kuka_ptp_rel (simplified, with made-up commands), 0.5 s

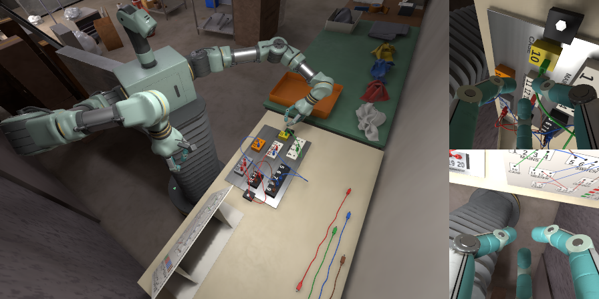R joints 126 30 -104 104 -93 106 -54, 437 -119 401, 0 0 -100, 0 -100 0, 23, tips 0 -19 146, 17 9 147, -17 10 147. L joints 93 68 -119 64 -84 106 14, 398 498 133, -25 -48 -84, 41 73 -54, 22, tips 0 19 146, 17 -10 146, -17 -9 146. Torso joints 438. Base. Camera 858 -158 947, -53 28 -80, 58 81 -10

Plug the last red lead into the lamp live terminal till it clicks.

R: GRIP(22.7)
L: PTP_REL {A1 5.96, A2 -3.93, A3 -4.32, A4 4.78, A5 -8.49, A6 4.93, A7 -13.42}
